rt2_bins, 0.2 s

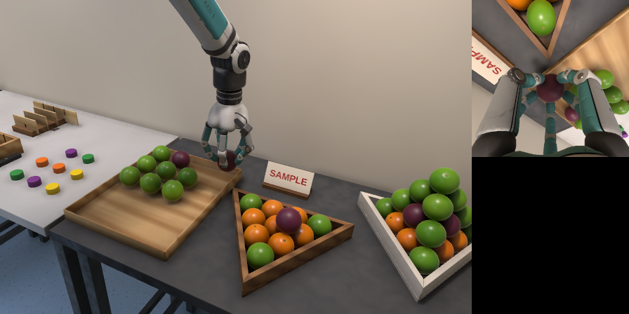R 687 137 966, 1 1 -100, -34 94 0, 44, tips 0 -29 146, 29 -9 147, 17 24 146, -18 25 146, -29 -10 146. Base. Camera 194 -467 1404, 57 66 -49, 77 -64 4

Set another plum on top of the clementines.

0 129 91 135 128 128 112 208 128 128 128 128 128 128 128 128 128 128 128 128 128 128 128 128 128 128
